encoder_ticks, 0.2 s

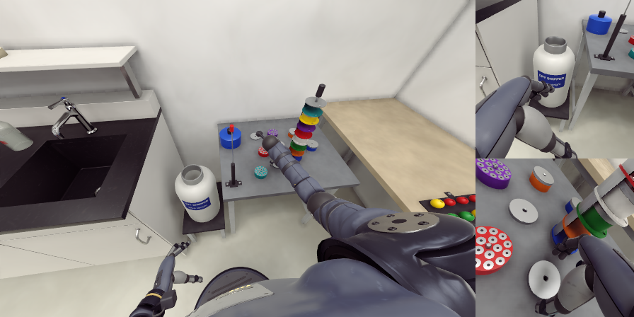R joints 27 24 -14 71 -10 -89 82, 569 -440 473, 0 -2 -100, 20 -98 2, 80, tips 15 -1 124, 23 94 125, 6 94 125, -10 40 66, -21 39 59. L joints -44 25 -21 134 -1 -33 59, 262 80 509, 11 -63 -77, -98 -18 0, 96, tips 15 12 123, 21 -106 124, 4 -106 125, -13 -107 122, -28 -104 102. Torso joints 726. Base. Head -21 49. Camera 123 -28 1135, 61 -24 -75, -36 -93 0
2350,2318,1887,2861,1929,1037,2986,80,15,-1,124,23,94,125,6,94,125,-10,40,66,-21,39,59,1550,2338,1805,3576,2032,1673,2716,96,15,12,123,21,-106,124,4,-106,125,-13,-107,122,-28,-104,102,726,0,0,2048,1808,2604

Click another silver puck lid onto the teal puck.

2348,2312,1885,2836,1923,1061,2997,80,15,0,124,23,94,125,6,94,125,-10,41,66,-21,39,59,1550,2338,1805,3576,2032,1673,2716,96,15,12,123,21,-106,124,4,-106,125,-13,-107,122,-28,-104,102,726,0,0,2048,1808,2604
